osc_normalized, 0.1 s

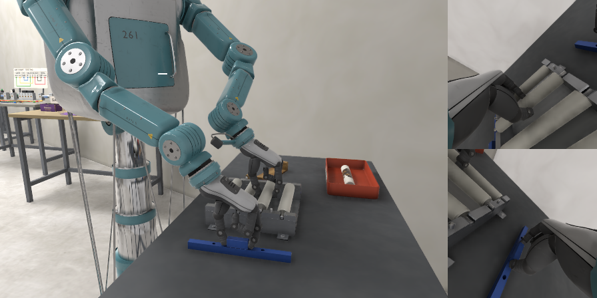R 569 -121 31, 0 0 -100, 90 43 0, 24, tips 16 20 124, 17 72 125, 6 45 63. L 500 80 58, 5 3 -100, -90 -44 -6, 12, tips 15 -27 124, 16 -64 126, 7 -44 63. Base. Camera 933 -566 359, -65 72 -24, 74 67 0

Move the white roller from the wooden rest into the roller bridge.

[0.000, 0.000, 0.000, 0.000, 0.000, 0.000, 0.82, 0.000, 0.000, 0.000, 0.000, 0.000, 0.000, 0.000, 0.000, 0.000, 0.001, 0.003, -0.020, 0.000, 0.000, 0.000, 1.00, 0.000, 0.000, 0.000, 0.000, 0.000, 0.000, 0.000, 0.000, 0.000, 0.000, 0.000, 0.000]
